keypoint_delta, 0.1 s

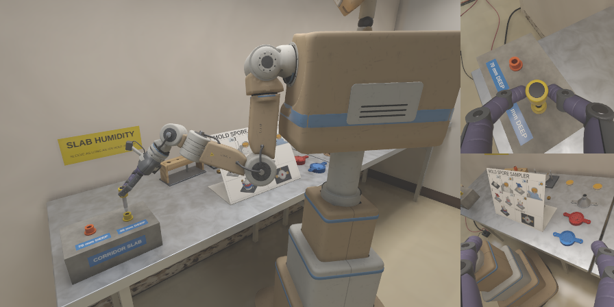R 628 149 1102, -79 58 18, 42 30 86, 126, tips 0 -74 146, 0 74 147. L -334 386 694, -70 70 -11, -14 1 99, 20, tips 0 19 146, 0 -18 146. Base. Camera 584, -1 37 93, 100 1 0

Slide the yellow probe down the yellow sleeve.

R500500500 L500504499501500485497500514t500489496i500516494 B500500500
